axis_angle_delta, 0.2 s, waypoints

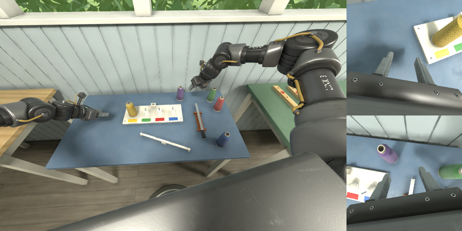R 679 -308 162, 49 9 -87, 18 -98 0, 66. L 665 287 93, 48 -43 -76, -66 -75 0, 50. Base. Head -14 52. Camera 123 -19 639, 60 -15 -79, -25 -97 0

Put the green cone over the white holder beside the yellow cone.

right position: 0.4 -5.7 -0.1; rotation: 0.00 0.00 -1.00 3.0
left position: 0.0 0.0 0.0; rotation: 0.76 -0.38 0.52 0.1
base: 0.0 0.0 0.0
